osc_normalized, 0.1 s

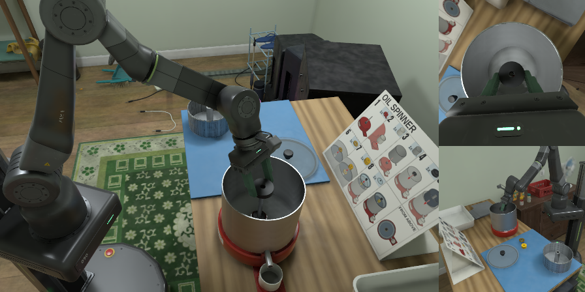R 584 174 1042, 34 -18 -92, -45 -89 0, 54. Base. Camera 649 -356 1688, -22 68 -70, 95 31 -1

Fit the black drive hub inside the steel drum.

[0.003, -0.003, -0.012, 0.000, 0.000, 0.000, 0.19, 0.000, 0.000, 0.000]
